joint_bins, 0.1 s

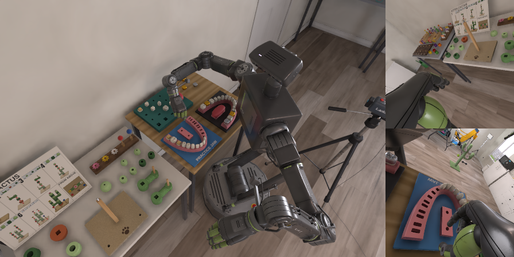R joints 56 61 -60 103 112 -80 -72, 382 -223 95, -3 4 -100, -29 96 4, 20, tips 15 23 124, 16 72 125, 6 44 74, -10 40 66, -21 39 59. L joints -23 78 68 112 87 -100 10, 334 486 327, 0 0 -100, -100 0 0, 96, tips 15 12 123, 21 -106 124, 4 -106 125, -13 -107 122, -28 -104 102. Torso joints 403. Base. Camera 487 647 1124, -12 -59 -80, -98 18 1

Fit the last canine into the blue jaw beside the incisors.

125 134 131 123 129 136 134 52 128 128 128 128 128 128 128 128 128 128 128 128 128 128 128 128 128 128 128 128 128 128 255 128 128 128 128 128 128 128 128 128 128 128 128 128 128 128 128 128 128 128
